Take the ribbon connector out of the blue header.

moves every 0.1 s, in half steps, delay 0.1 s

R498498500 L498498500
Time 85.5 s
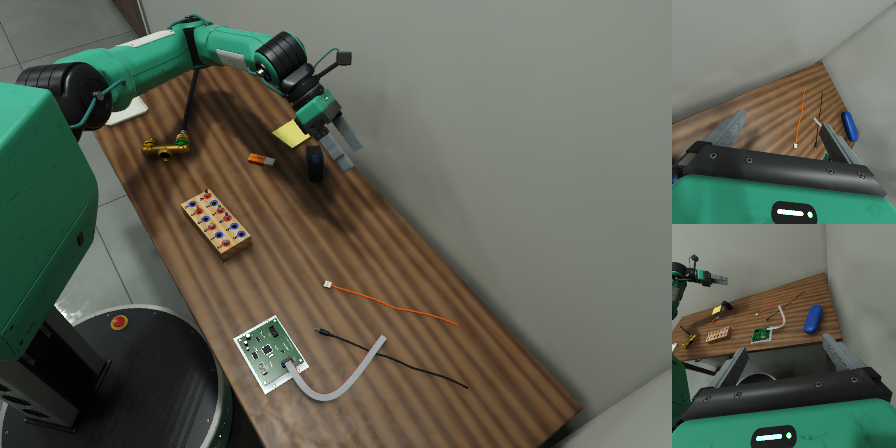C553 R460635251558551564565519426110e372680202 L514662410561565454481456412110e424661501

hold
L497502496
L496506487500502502500
L497510479498506502500
L496512469498508502500
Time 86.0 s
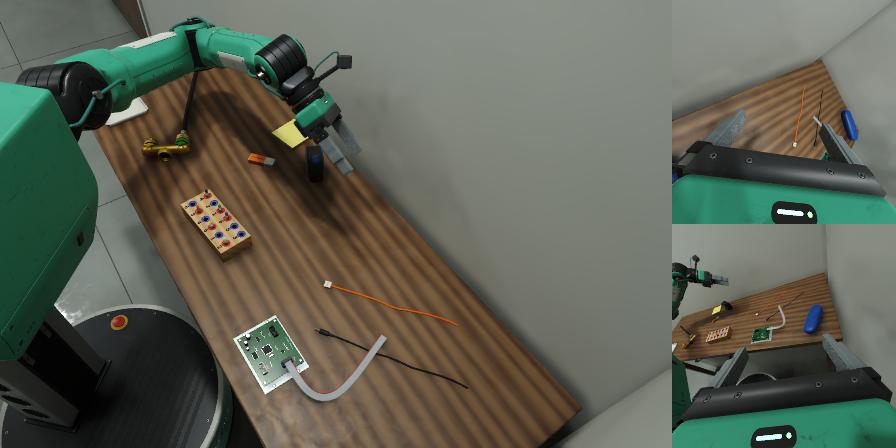C553 R460635251558551564565519426110e372680202 L513663408560565453480456413110e425662500

L493516459498508504500e526518483
L492516449498510504500e533516480
L490518440499514504500e540520473
L485520429499516504500e546522468
L482520419499518504500e553520464
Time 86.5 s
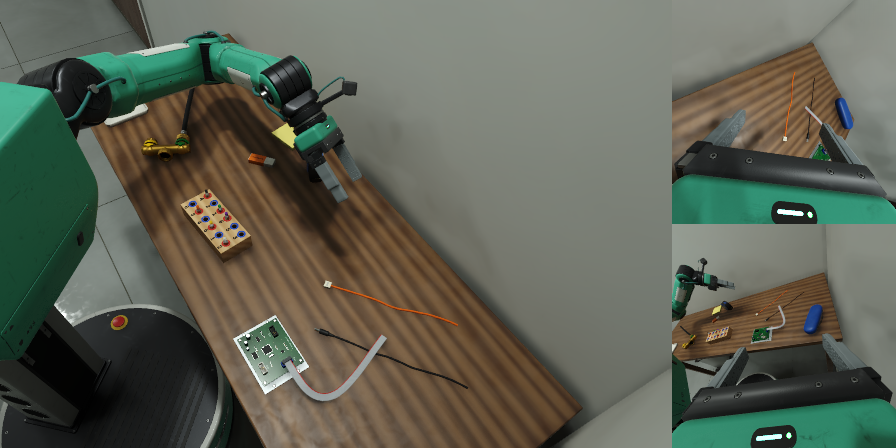C553 R460635251558551564565519426110e372680202 L512669394552567447473454416110e433667495

L477518410501522504500e560516457
L472514406504524502500e564508454
L468512405506526501500e567500452
L462512404508526499500e569494448
L458512406510528497500e570488444
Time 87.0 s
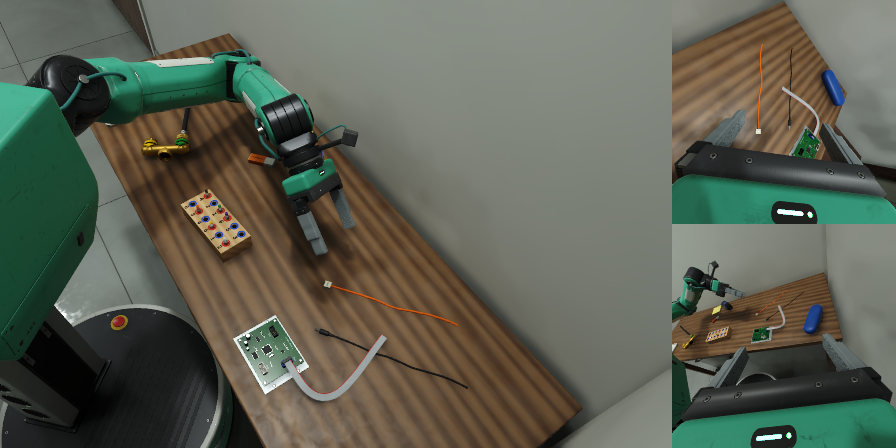C553 R460635251558551564565519426110e372680202 L505673371539570440458456421110e449670483

L455512410515528496500e572478443
L454512417517528494500e570468442
L453514427517528494500e564462444
L454516438519526492500e559458447
L458516450519524490500e553452448
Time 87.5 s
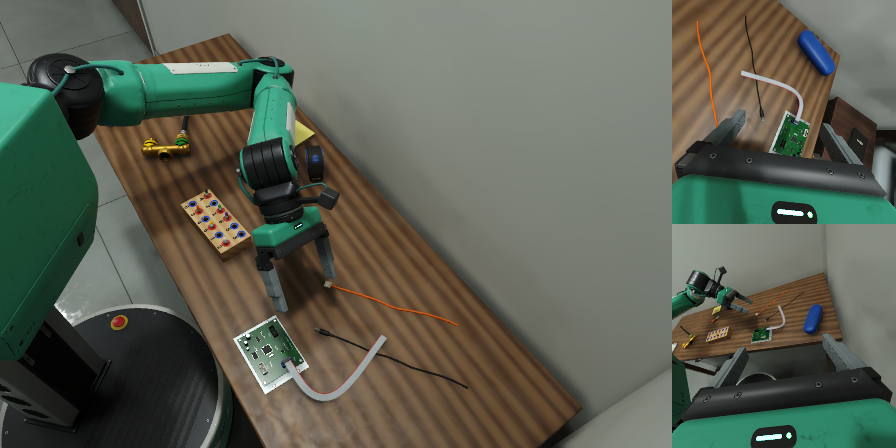C553 R460635250558551564565519426110e372680202 L493677347527577442436469429110e468663468

L463516461519522490500e547448452
L468518470519518490500e540450455
L475518479519516490500e534452458
L479516487517514490500e527456465
L483512492515512492500e522460473
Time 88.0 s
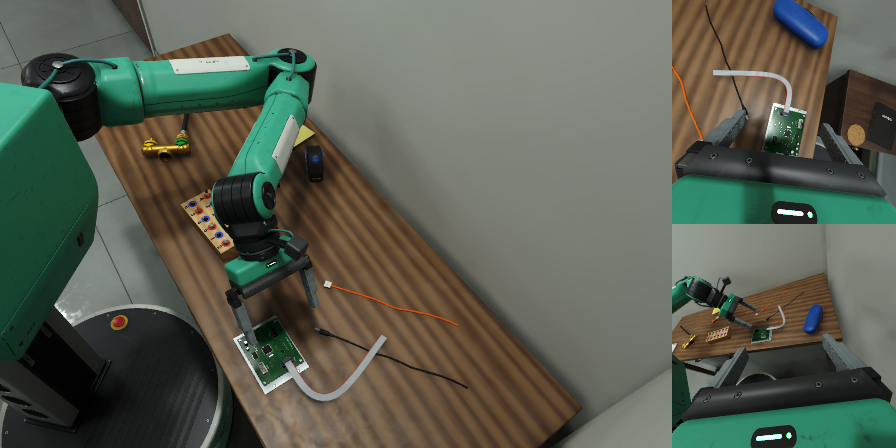C553 R460635250558551564565519426110e372680202 L484683337525585453421489439110e481650454

L488510496513508494500e515470474
L492506499509506495500e510476483
L494504501504504497500e505486491
hold
hold
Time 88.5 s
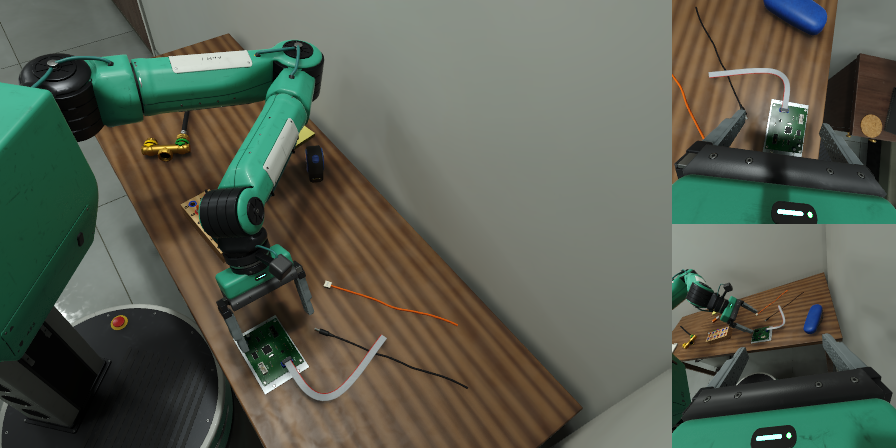C553 R460635250558551564565519427110e372680202 L481686335527588460417500445110e484642449

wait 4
L498496504
hold
hold
L500500502500500500470
hold
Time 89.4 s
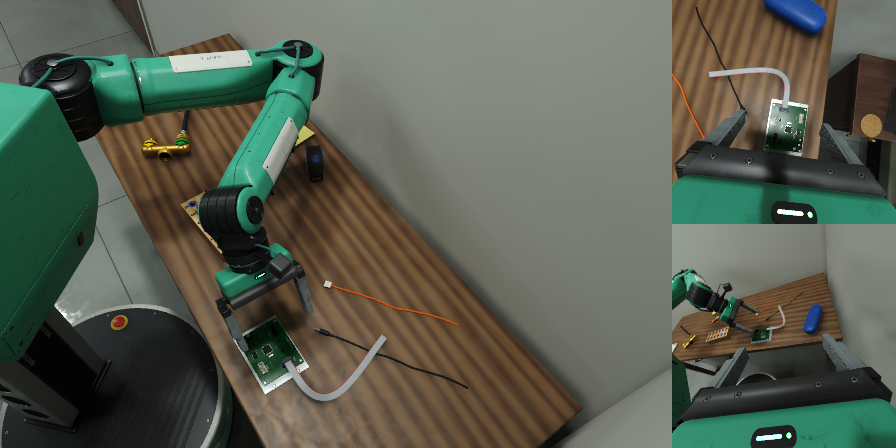C553 R460635250558551564565519427110e372680202 L481686335526588460417500445110e484642449

L498498502
hold
hold
hold
L502512496500500500460
L505526489500500500460
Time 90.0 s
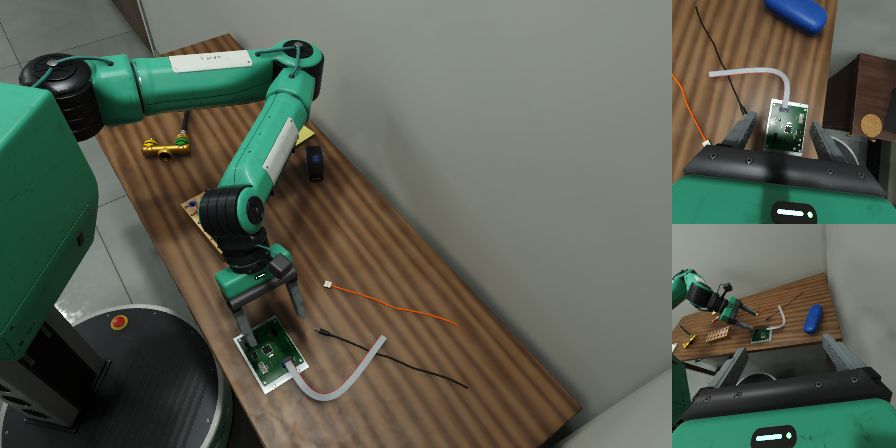C553 R460635250558551564565519427110e372680202 L481686335526588460417500445078e484642449

L506540483500500500461
L508546481
L510544481
R498498504 L510540485
L507532489e502512488
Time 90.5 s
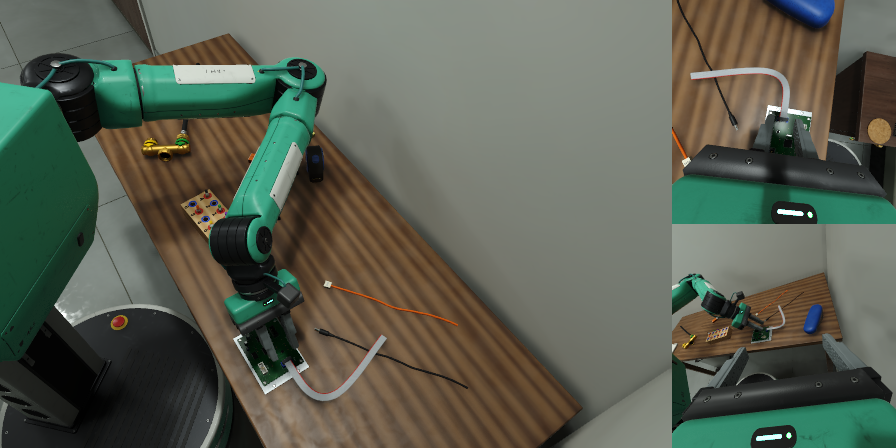C553 R460635250558551564565519426110e372680202 L484697330526588460417500445028e485649444

L503520492
L503512494
L500508498
hold
L500498502
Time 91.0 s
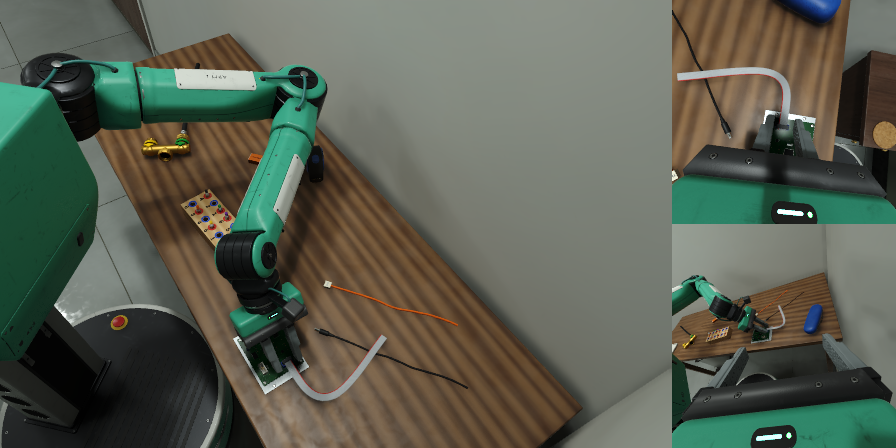C553 R460635251558551564565519427110e371680202 L485703328526588460417500445028e485651442

L500498502500500500471
hold
hold
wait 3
L498494502
L498492502
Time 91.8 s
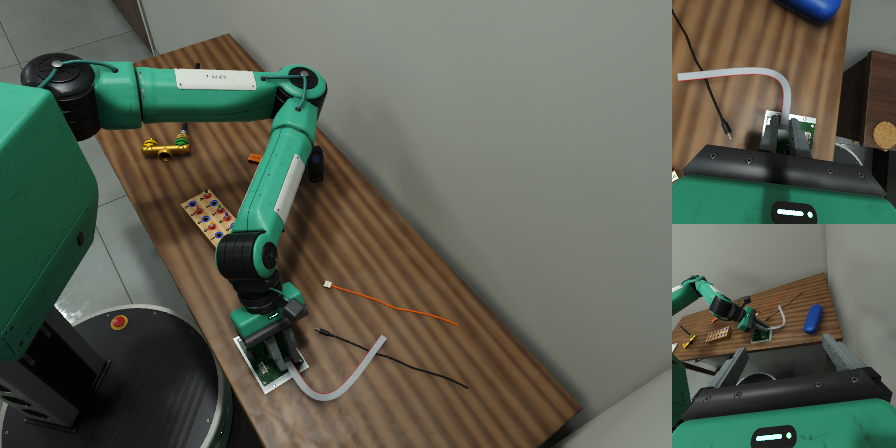C553 R460635251558551564565519427110e371680202 L486702328526588460417500445016e485651442

L498488502
L498484502
L498480502
L498478502
hold
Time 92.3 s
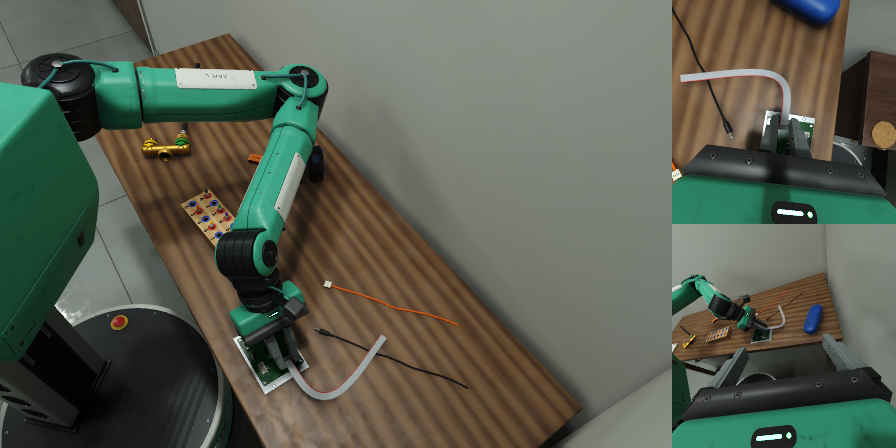C553 R460635251558551564565519427110e372680202 L486701328526588461417500445016e486650442

hold
hold
hold
L503498494
L510498483
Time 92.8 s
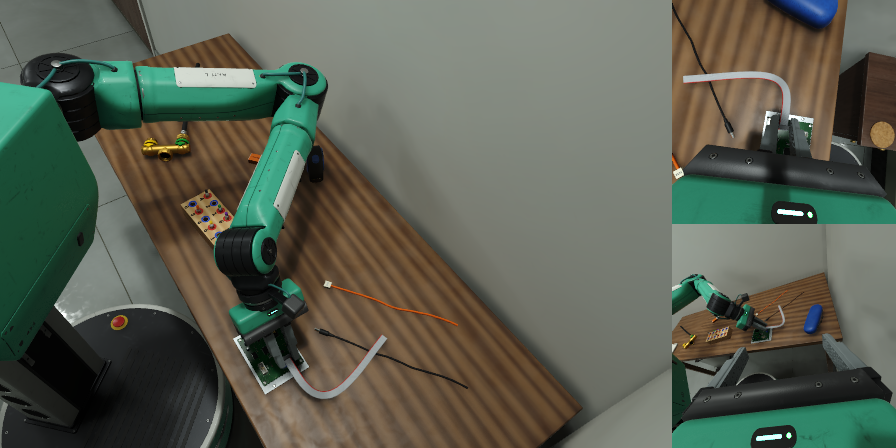C553 R460635251558551564565519427110e371680202 L486700328526588460417500445016e486650442

L517498474
L520500468
L520504468498500498500
L520508472496500498500
L512516483494500497500
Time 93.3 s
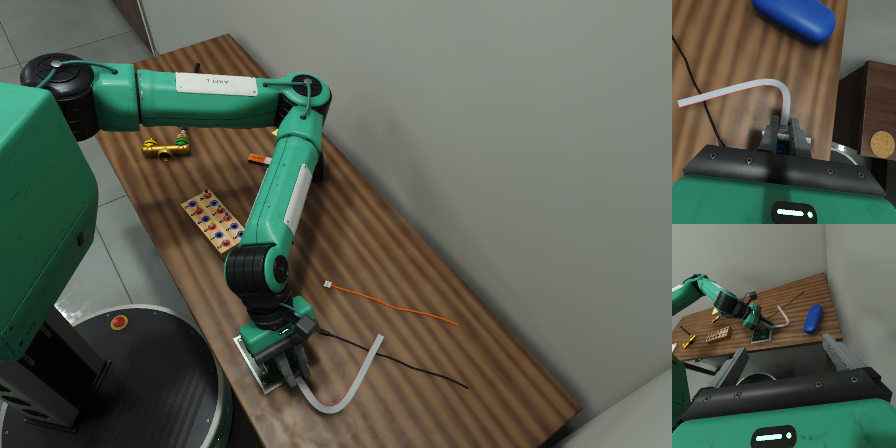C553 R460635250558551564565519426110e371680202 L490700320527588460417500445016e488650435

L505520493495500495500
L500518498495500495500
L500514500
L500508502
L498504502
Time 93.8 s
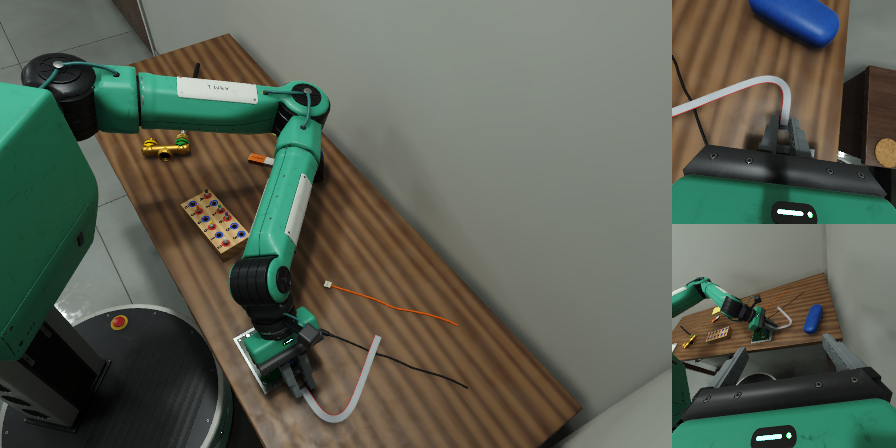C553 R460635251558551564565519426110e371680202 L492705318529585456417500445016e487655434

L498502502
hold
hold
L500500502500500500518
hold
hold
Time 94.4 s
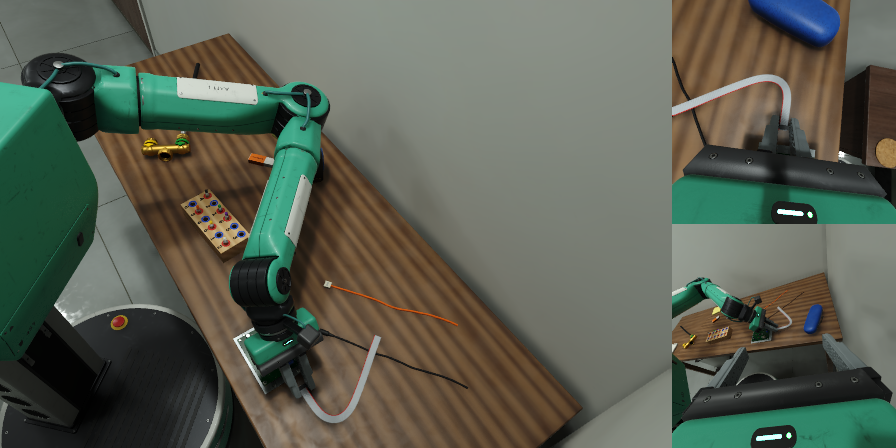C553 R460635251558551564565519427110e371680202 L492706318529585456416500445026e487655434

L498498502
L498492502
L498484504
L495470507e505476505
L490450515
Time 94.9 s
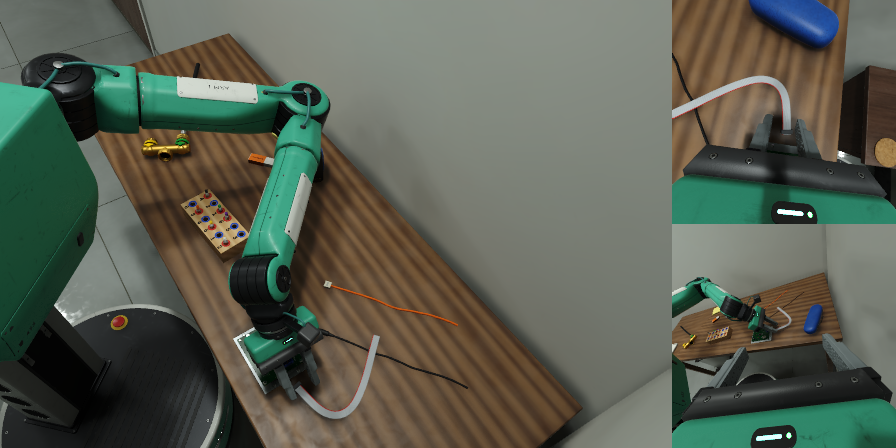C553 R460635251558551564565519427110e371680202 L492704318529585457417500445034e487655434

L483432524
L478420533
L475424537
L477436535
L483458524
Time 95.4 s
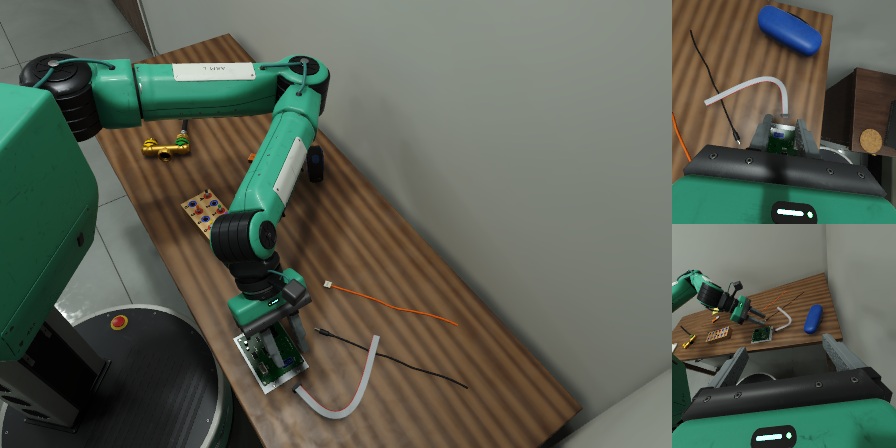C553 R459635251558551564565519427110e372680202 L487685325529585456417500445034e487644440

L493482511
hold
hold
L498498502
hold
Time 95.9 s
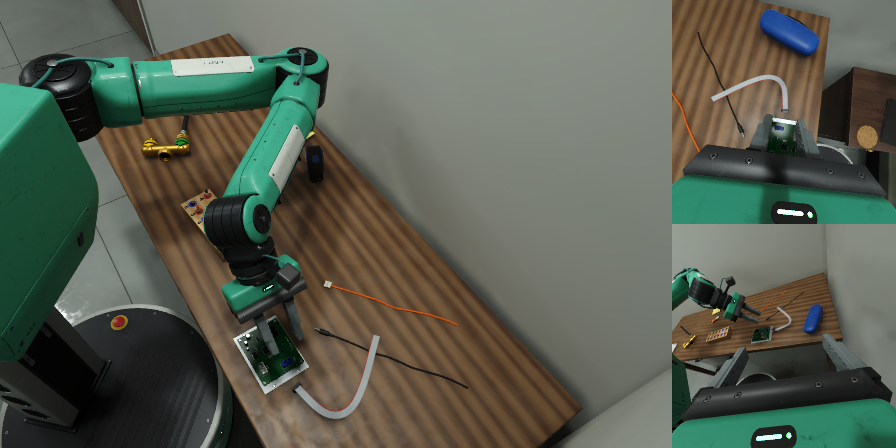C553 R460635250558551564565519427110e372680202 L486682327529585457417500445034e487642443

hold
hold
hold
hold
hold
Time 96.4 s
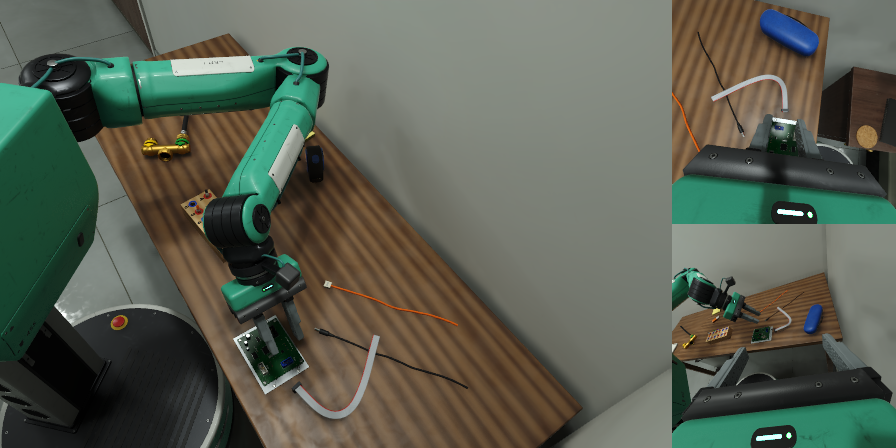C553 R460635251558551564565519427110e372680202 L486682327529585457417500445034e487642443

done
